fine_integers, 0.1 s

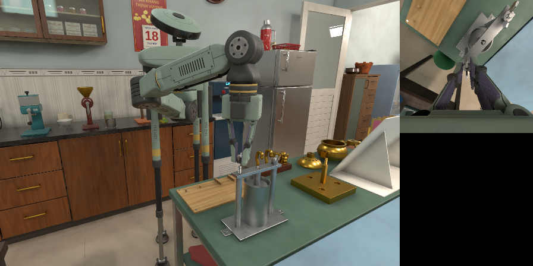R 794 60 205, 0 0 -100, 58 82 0, 14. Base. Camera 1262 -141 397, -94 20 -26, 21 98 -1
79391,6041,20499,9483,29928,5,1425,0,0,0

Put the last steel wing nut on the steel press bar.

79392,6041,19799,9487,29928,0,768,-5,1,1
